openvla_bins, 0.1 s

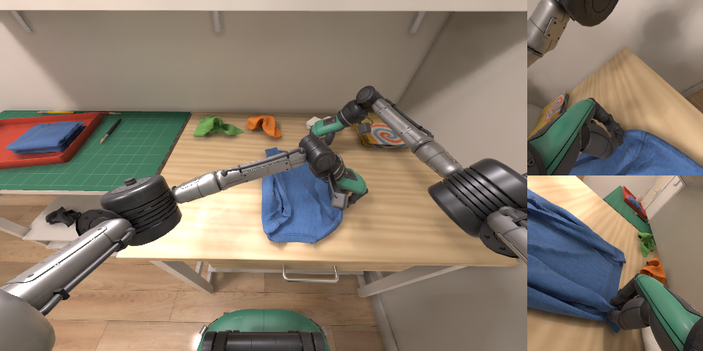R 197 -91 645, 3 63 78, -98 -15 16, 0, tips 15 37 125, 21 52 126, 4 50 125, -13 47 122, -28 49 109. L 219 81 492, 5 65 76, -100 10 -2, 0, tips 15 -37 124, 22 -47 125, 8 -49 126, -13 -47 122, -28 -49 109. Base. Head 0 38. Camera 452, 0 -66 -76

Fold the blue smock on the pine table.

126 125 125 130 130 126 0 128 128 128 128 128 128 128 128 128 128 128 128 128 128 128 125 125 124 128 132 125 0 128 128 128 128 128 128 128 128 128 128 128 128 128 128 128 128 128 128 128 128
